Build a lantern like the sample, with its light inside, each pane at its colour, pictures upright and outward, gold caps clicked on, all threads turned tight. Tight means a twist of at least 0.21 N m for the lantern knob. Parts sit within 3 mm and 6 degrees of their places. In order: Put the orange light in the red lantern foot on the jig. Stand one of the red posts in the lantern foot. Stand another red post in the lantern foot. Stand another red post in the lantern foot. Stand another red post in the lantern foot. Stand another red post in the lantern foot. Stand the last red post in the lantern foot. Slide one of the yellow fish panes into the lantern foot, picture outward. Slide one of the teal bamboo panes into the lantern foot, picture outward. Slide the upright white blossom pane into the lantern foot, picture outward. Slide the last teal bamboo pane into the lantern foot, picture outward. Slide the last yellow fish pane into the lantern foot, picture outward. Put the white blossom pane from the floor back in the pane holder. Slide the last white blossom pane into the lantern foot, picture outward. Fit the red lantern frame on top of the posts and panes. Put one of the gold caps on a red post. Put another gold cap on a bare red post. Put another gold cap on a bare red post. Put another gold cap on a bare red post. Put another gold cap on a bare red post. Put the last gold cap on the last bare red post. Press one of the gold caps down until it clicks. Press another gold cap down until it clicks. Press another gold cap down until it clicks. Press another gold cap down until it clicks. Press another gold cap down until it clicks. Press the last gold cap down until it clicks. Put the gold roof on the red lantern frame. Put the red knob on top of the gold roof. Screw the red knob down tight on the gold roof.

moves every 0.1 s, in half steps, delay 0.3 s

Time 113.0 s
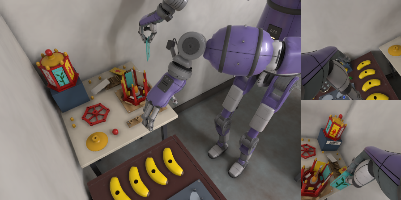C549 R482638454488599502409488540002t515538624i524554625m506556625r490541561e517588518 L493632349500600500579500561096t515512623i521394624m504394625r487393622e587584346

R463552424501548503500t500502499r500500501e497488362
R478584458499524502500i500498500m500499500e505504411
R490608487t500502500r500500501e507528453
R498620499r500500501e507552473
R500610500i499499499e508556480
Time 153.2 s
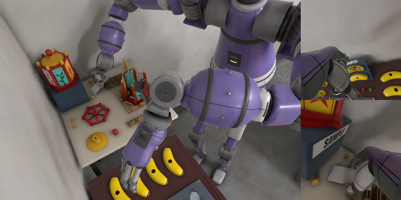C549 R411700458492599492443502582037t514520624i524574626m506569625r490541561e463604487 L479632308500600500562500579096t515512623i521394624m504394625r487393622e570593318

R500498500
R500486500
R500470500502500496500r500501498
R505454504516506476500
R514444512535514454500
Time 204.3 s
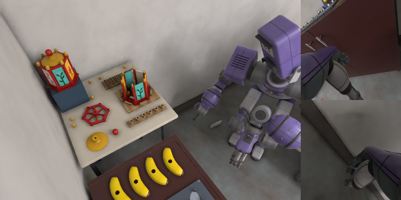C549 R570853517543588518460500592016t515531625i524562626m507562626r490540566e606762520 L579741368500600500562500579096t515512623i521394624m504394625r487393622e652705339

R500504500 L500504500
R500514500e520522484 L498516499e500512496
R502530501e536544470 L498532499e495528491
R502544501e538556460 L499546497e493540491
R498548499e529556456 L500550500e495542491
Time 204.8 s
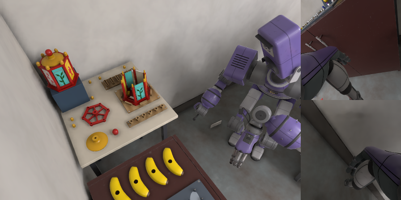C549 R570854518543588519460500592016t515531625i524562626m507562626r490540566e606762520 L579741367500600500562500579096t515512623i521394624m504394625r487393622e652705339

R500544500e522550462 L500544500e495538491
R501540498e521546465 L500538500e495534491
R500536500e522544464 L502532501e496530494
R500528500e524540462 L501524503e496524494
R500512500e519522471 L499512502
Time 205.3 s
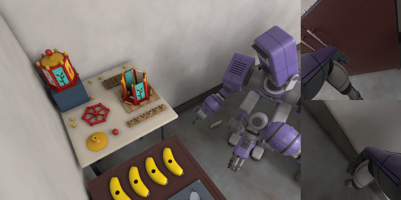C549 R570865518544588518460501592016t515531625i524562626m507562626r490540566e615776510 L579753367500600500562500579096t515512623i521394624m504394625r487393622e651715337

Re509508484
hold
hold
hold
R516514498503498499500t500497500i500504500m500504500e500496506
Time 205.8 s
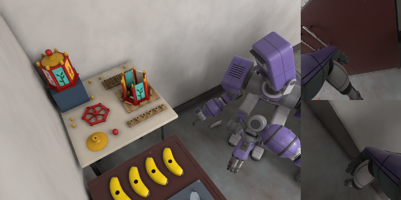C549 R570870518543588518460500592016t515531625i524562626m507562626r490540566e619783502 L579757367500600500562500579096t515512623i521394624m504394625r487393622e650719336

R535528499t500496500i500505500m500505500e497494512
R549538501503498497500e493494517
R556544500505500498500e489496515
R561548499506500496500e483500510
R561548499504498495500e482502506
R559548499503498497500e480504500
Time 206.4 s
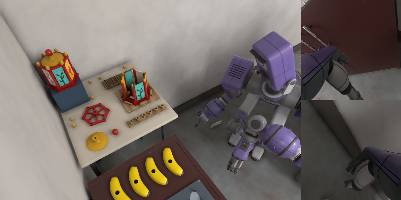C549 R576875517544587521459499591023t515528625i524566626m507566625r490540566e619782504 L579758367500600500562500579096t515512623i521394624m504394625r487393622e650719336

R559546499503498497500e479508493
R549538501503498497500e479510489
R538528498503500497500e483508489
R520514500e490506494
R504504500
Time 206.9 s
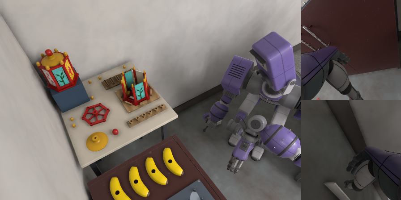C549 R591887517546585525458496591025t515527625i524566626m507567626r490540566e614783505 L579758367500600500562500579096t515512623i521394624m504394625r487393622e650719336

hold
R500500500
R501502498
R503510497498500499500
R506518496
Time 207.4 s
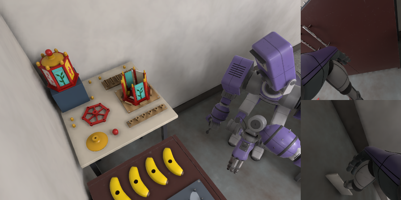C549 R598891518547584527458495590025t515527625i524566626m507567626r490540566e611785504 L579758367500600500562500579096t515512623i521394624m504394625r487393622e650719336

R505526498498500499500
R503532499
R500530500
R498528499
R500524500
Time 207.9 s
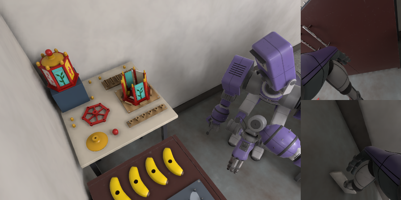C549 R599896517548584526458496590025t515527625i524566626m507567626r490540566e610786500 L579758367500600500562500579096t515512623i521394624m504394625r487393622e650719336

R501520498
R501514498
R500510500
hold
hold
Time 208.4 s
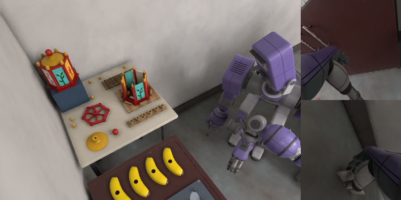C549 R599902517548584526458496590025t515527625i524566626m507567626r490540566e605790492 L579758367500600500562500579096t515512623i521394624m504394625r487393622e650719336

hold
Rt500506500i500496500m500497500
Rt500508500i500494500m500494500
Ri500494500
Rt500507500i500493500m500494500
Rt500506500i500493500m500494500
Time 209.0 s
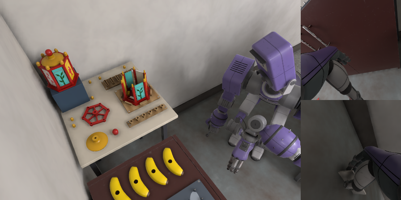C549 R599903517548584526458496590023t515528625i524566626m507566626r490540566e603791489 L579758367500600500562500579096t515512623i521394624m504394625r487393622e650719336

Rt500506499i500493499m500494499
Rt500506499i500493499m500494499
Rt500503500i500498500m500494500
Rt502519492i497491496m499492496r500501499
Rt505537481i495484492m498485491r500500497
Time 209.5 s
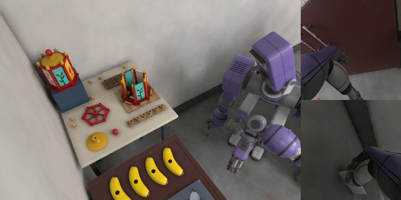C549 R599903517548584526458496590003t515538625i524555626m507557626r490540566e603791489 L579758367500600500562500579096t515512623i521394624m504394625r487393622e650719336

Rt508548467i494477487m497480485
Rt508546469m498479486r500500497
Ri495475487r500500497
R500498500t508544470m498478486
R500496500i494476487r500500497
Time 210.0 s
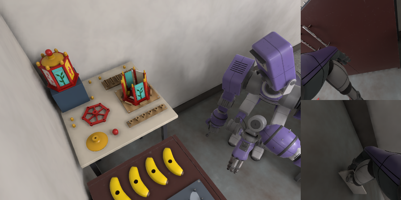C549 R599903517548584526458496590000t514541624i522554625m507554625r490540563e603791490 L579758367500600500562500579096t515512623i521394624m504394625r487393622e650719336

R500492500
R500488500r500501497
R500482500
R500478500
R500476500r500501499
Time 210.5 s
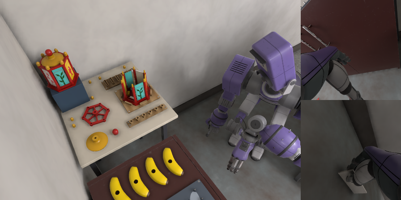C549 R599903517548584526458496590000t514542624i524553625m506554625r490540560e604790491 L579758367500600500562500579096t515512623i521394624m504394625r487393622e650719336

R500476500
R500484500
Rr500501499
hold
hold
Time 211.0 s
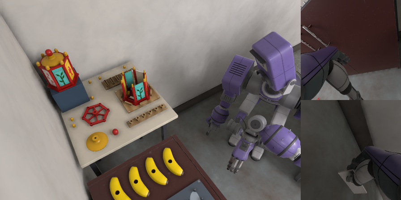C549 R599897517548584526457496590000t514542624i524553625m506554625r490542557e609787499 L579758367500600500562500579096t515512623i521394624m504394625r487393622e650719336

R497484501e497490523
R496466500e497480544
R487452501e495472554
R477446499e494472550
R461450499
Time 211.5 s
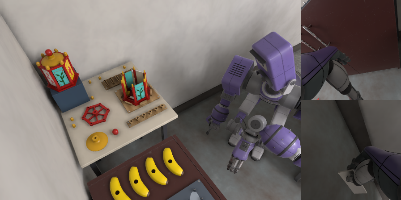C549 R599893517548584526458496590000t514542624i524553625m506554625r490543556e610786501 L579758367500600500562500579096t515512623i521394624m504394625r487393622e650719336

R446456499
R439462501
R436464502
R437466500
R437468500
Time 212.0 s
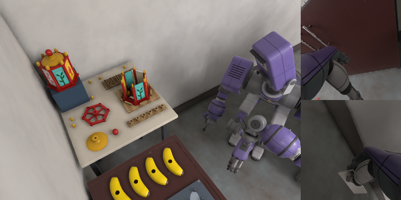C549 R589881517547584526458496590000t514542624i524553625m506554625r490543556e607780513 L579758367500600500562500579096t515512623i521394624m504394625r487393622e650719336

R439470501
R446472499
R457476499
R470484500
R483492499
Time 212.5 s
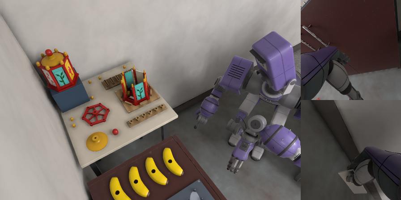C549 R572872517548584526458496590000t514542624i524553625m506554625r490543556e600778517 L579758367500600500562500579096t515512623i521394624m504394625r487393622e650719336

hold
R500500500
Rt508544471i493475486
hold
R500498500 L502496501
R500492500e504494502 L502490501e502492501
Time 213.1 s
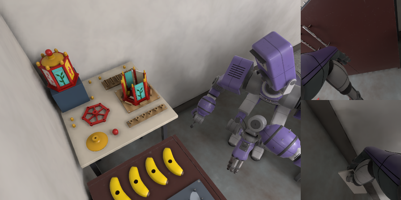C549 R567869517548584526458496590000t514542624i524553625m506554625r490543556e596777517 L579758367500600500562500579096t515512623i521394624m504394625r487393622e650719336

R500484500e509490499 L500484500e504486502
R500478500e512486498 L500478500e504480502
R500472500e513482499 L500472500e505472504
R500466500e513476501 L500464500e507464505
R500460500e513470501 L500458500e506460507
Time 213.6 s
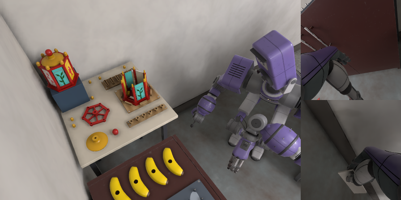C549 R567866517548584526458496590000t514542624i524553625m506554625r490543556e597776517 L579755367500600500562500579096t515512623i521394624m504394625r487393622e650718336

R500452500e514466502 L500452500e508454508
R500446500e516462504 L500444500e508448508
R498450499e512464503 L500448500e510450508
R498458499500500500500e509464499 L500454500499500502500e510454508
R501464498e508466497 L502462501e510458508
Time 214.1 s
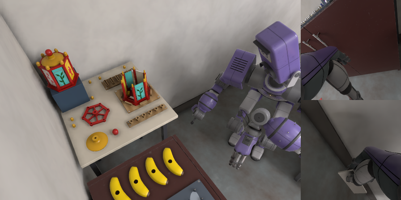C549 R567855517548584526458496590000t514542624i524553625m506554625r490543556e601769518 L579744368500600500562500579096t515512623i521394624m504394625r487393622e651708338

R501460498e507464499 L500460500e509454510
R500458500e507464499 L499460502e509456510
R498460499e505462498 L500460500e509456510
R498460499e505462498 L500458500e509454510
R498462499499500502500e505462498 L500458500e509454510
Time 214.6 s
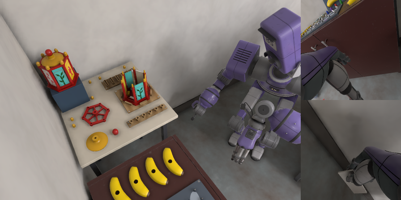C549 R566843517548584525458497591000t514542624i524553625m506554625r490543556e603759518 L579731368499600500562501579096t515512623i521394624m504394625r487393622e654695340

R500460500e507462499 L500460500e509454510
R501460498e506462496 L500460500e509454510
R501456498e506460496 L500456500e509452510
R500458500e504460495 L500458500e509452510
R499456502e503460497 L500458500e509452510
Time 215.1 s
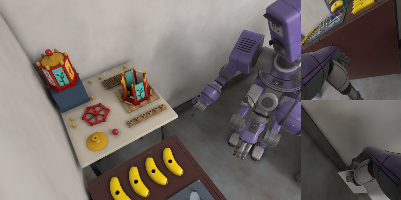C549 R566832517547585525458496591000t514542624i524553625m506554625r490543556e605749517 L579720368499600500562501579096t515512623i521394624m504394625r487393622e656682343

R498458499e503460497 L500458500e507452509
R500460500e503462497 L500460500e507454509
R500462500e503462497 L500460500e507456509
R500462500e503464497 L500462500e505458509
R501460498e503464497 L500462500e505458509
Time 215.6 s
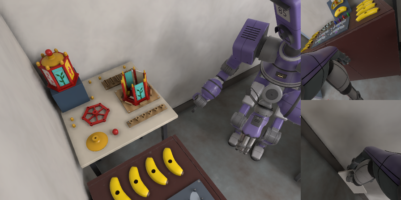C549 R566821516547585525458497590000t514542624i524553625m506554625r490543556e606739516 L579709368499600500562501579096t515512623i521394624m504394625r487393622e658669346

R500458500e505464498 L500458500e505456509
R500458500e505462498 L498456499e505454509
R500460500e503464497 L500462500e505458509
R500458500i493474485e503464499 L501460498e504458506
R500460500e503464499 L501460498e504458506
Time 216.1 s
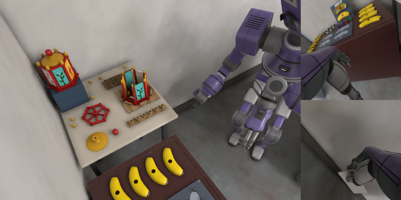C549 R566810516547585525458497590000t514542624i524553625m506554625r490543556e607728516 L579698368499600500562501579096t515512623i521394624m504394625r487393622e660657348

R500460500e503464497 L500460500e504458506
R502460501501500498500e504464495 L500460500e504456506
R502460501e503464497 L500460500e502456505
R500458500e505464498 L500460500e502458505
R500458500e505464498 L500460500e502460505
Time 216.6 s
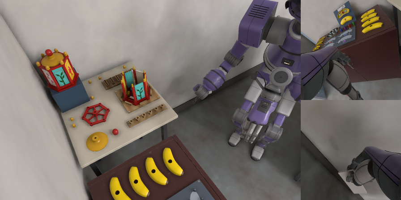C549 R566799516547585525458496590000t514542624i524553625m506554625r490543556e608719515 L579687367499600500562501579096t515512623i521394624m504394625r487393622e661646350

R500458500e505464498 L498458499e502458505
R500460500e505464498 L498458499e502458505
R500460500e505464498 L500460500e502458505
R500458500e505464498 L500458500e504456506
R500458500e505464498 L500458500e502456505
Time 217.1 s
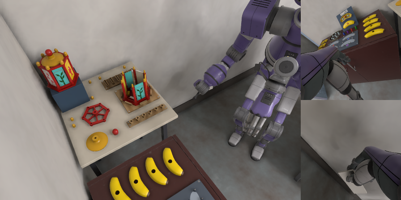C549 R566788516547584525458497591000t514542624i524553625m506554625r490543556e609709514 L579676367499600500562501579096t515512623i521394624m504394625r487393622e662634351

R500462500e506464496 L500462500e502458505
R500462500e506464496 L500462500e504458506
R500462500e505464493 L500462500e504458506
R501466503e503464493 L502468501e504462506
R501472503e502464490 L500474500e504464506
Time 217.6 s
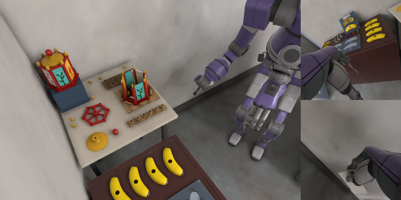C549 R566777516547584525458497591000t514542624i524553625m506554625r490543556e611699514 L579665367499600500562501579096t515512623i521394624m504394625r487393622e663623353

R502480501e504476491 L501482498e502474505
R500486500e506488492 L500488500501500498500e501486503
R502494501e506496496 Le499496502
Re503500497 L500496500
R499498502
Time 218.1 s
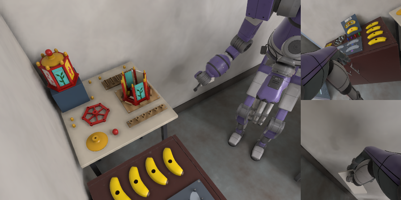C549 R567769517548584525458497591000t514542624i524553625m506554625r490543556e612690512 L579658367500600500562500579096t515512623i521394624m504394625r487393622e664613354

hold
hold
R494490484499494502500 L492484492
R488480467498486506500 L486470486
R482472449494476510500 L484464482
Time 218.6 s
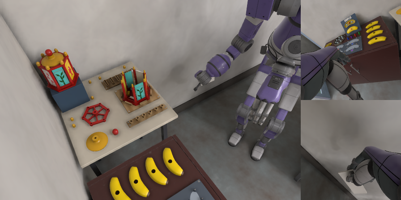C549 R567769517548584525458497591000t514542624i524553625m506554625r490543556e613690511 L579658367500600500562500579096t515512623i521394624m504394625r487393622e663613355

R479466437491470511500 L484464482
R475462431491468511500 L484464482
R473458430490468513500 L484464480
R474458428488466512500 L484464480
R473460430487466510500t508543472m498478485e486494518 L484464482
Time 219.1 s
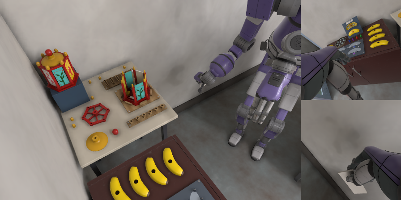C549 R562762506536589529442497581000t514542624i524553625m506554625r490543556e615690512 L576650364500600500562500579096t515512623i521394624m504394625r487393622e662609355

R472460432487468510500e476492520 L482464482
R472460432485468509500 L482464482
R472460432484466506500 L484464480
R472460432484466506500 L484466480
R471458434484466506500 L484466482
